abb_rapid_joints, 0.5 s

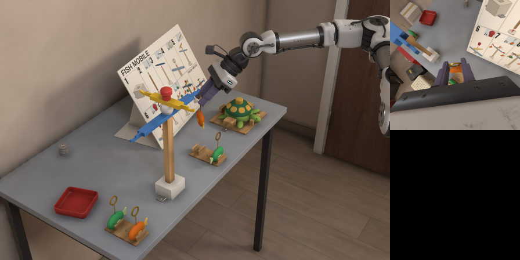R joints 76 98 -94 105 -74 42 -14, 814 -112 219, 55 40 -73, 61 -80 1, 28. Torso joints 668. Base. Camera 284 1144 1040, 33 -75 -57, -92 -40 0
MoveAbsJ [76.3,98.3,-94.3,104.7,-74.0,41.6,-14.2], vmax, fine, tool0;
g_MoveTo 28.1;
Set_torso [667.9];
Set_base [0.0,0.0,0.0];

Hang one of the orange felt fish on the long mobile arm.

MoveAbsJ [73.1,92.4,-84.8,94.2,-59.3,61.6,-44.0], vmax, fine, tool0;
g_MoveTo 24.1;
